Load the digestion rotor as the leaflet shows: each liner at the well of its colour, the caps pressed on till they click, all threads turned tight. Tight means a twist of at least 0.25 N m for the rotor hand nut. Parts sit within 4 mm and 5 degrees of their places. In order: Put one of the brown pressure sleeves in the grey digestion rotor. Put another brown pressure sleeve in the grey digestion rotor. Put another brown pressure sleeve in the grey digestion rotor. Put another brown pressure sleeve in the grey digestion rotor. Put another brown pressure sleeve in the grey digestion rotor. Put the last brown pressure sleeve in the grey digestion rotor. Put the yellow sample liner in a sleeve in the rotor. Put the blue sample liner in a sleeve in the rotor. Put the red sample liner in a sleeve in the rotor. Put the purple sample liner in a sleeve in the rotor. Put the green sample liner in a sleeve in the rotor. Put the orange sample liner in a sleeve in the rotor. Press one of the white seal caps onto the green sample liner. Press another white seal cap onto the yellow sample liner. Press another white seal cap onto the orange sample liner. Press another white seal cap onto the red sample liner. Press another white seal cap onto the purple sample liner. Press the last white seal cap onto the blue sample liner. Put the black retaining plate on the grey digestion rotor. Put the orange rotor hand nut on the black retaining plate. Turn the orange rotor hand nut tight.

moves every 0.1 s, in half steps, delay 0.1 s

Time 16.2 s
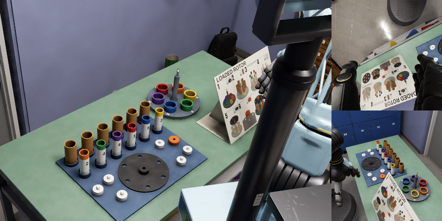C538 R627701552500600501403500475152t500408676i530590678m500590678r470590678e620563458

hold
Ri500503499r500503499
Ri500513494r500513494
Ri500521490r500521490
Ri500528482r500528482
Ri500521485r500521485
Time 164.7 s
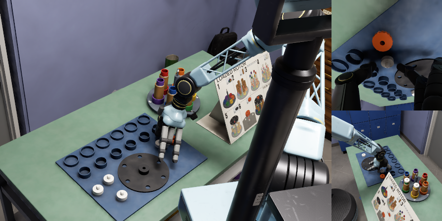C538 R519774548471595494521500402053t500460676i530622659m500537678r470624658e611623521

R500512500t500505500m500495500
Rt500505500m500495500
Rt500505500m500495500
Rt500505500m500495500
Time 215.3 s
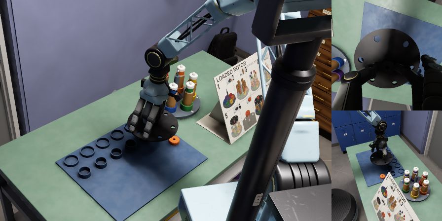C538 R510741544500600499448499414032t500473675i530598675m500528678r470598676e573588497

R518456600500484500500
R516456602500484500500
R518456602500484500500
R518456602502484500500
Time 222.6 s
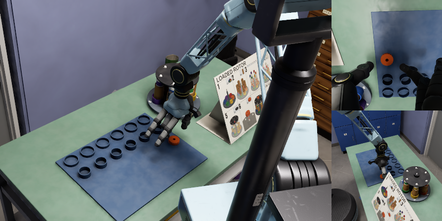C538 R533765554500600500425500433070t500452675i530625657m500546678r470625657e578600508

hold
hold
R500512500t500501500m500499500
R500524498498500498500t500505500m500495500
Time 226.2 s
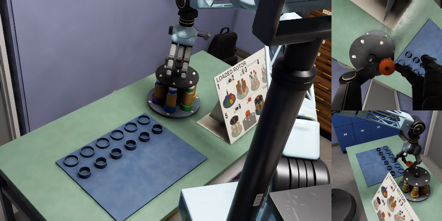C538 R534718611500600498480498402035t500470675i530598675m500529677r470595677e591612517

R498514580502486500500
R499542550
R500552520
R500542502
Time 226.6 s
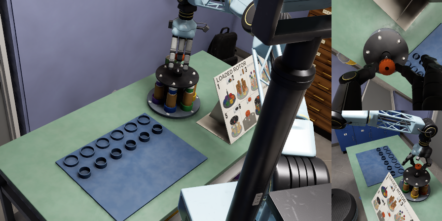C538 R534721625500600498489498401035t500470675i530598675m500529677r470594677e585627524

R500530498
R500520500
R500512500
hold
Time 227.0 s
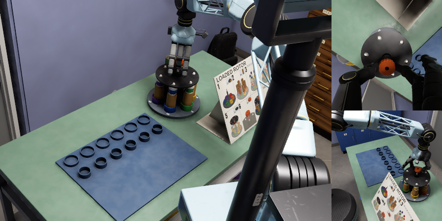C538 R534727625500600499488499401035t500470675i530598675m500529677r470594677e585629525

hold
hold
R502506500
R502514500
R502520500
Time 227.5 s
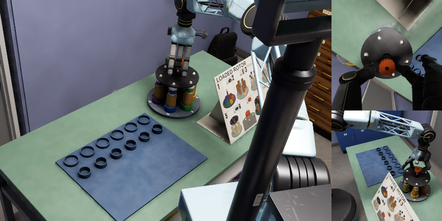C538 R534728625500600499488499401035t500470675i530598675m500529677r470594677e585630526

R500518500
R500518498
R500518498
R500516500
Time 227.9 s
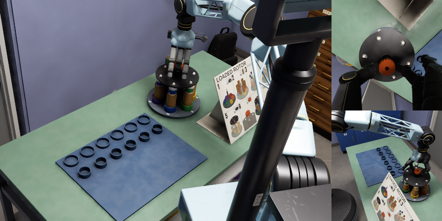C538 R534732625500600499488499401035t500470675i530598675m500529677r470594677e585631526

R500512500
R500508500
hold
hold
R500508500500516500500
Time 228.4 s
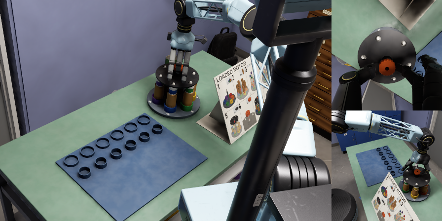C538 R534734625500600499488499401035t500470675i530598675m500529677r470594677e585632527

R500508498500536500500
R500508498500560500500
R500508498500578500500e492492497
R500508496500588500500e490490497
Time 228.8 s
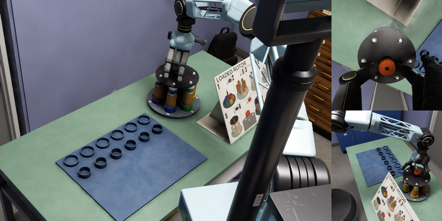C538 R534734625500600500465499406035t500470675i530598675m500529677r470594677e584631526

R500508496500590500500e486488495
R500508496500592500500
R498508496500592498500
R498508496500592498500
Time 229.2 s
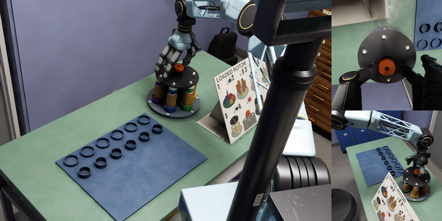C538 R534734624499600500416499446035t500470675i530598675m500529677r470594677e582628525

R498508496500590500500
R498506496500590500500
R498506496498592500500
R496508496498592500500
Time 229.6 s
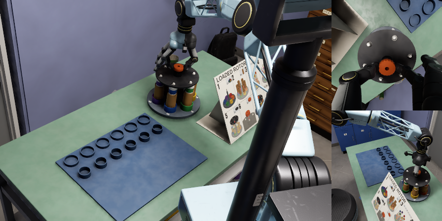C538 R534734624499600501400499509035t500470675i530598675m500529677r470594677e577625523

R496506496500592500500
R496506496500592498500
R494506497500590498500
R494506497500590500500
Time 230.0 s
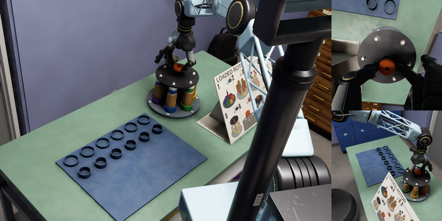C538 R534734624500600501428499569035t500470675i530598675m500529677r470594677e571624522

R494506497500592500500
R494506497500592500500
R494506499500590500500
R494506499500590500500e478506498
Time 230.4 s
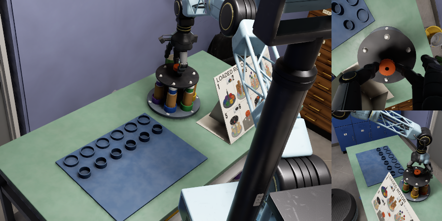C538 R534734624500600501485499599035t500470675i530598675m500529677r470594677e565623520

R496506500500592500500
R496506502500592500500
R496506502500592500500
R496506502500592500500
